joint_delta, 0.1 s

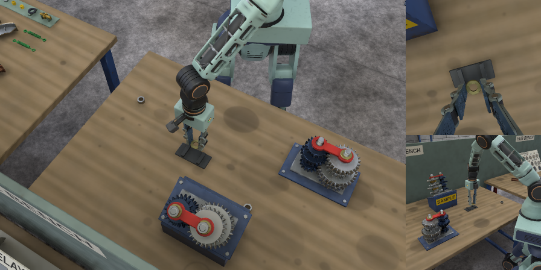R joints -8 46 -42 104 42 47 -29, 483 -195 69, 1 1 -100, -46 -89 -1, 30. Torso joints 380. Base. Camera 1111 -132 1131, -52 -3 -85, -6 100 0

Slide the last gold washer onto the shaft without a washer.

R423470470519484519557490 B500500500
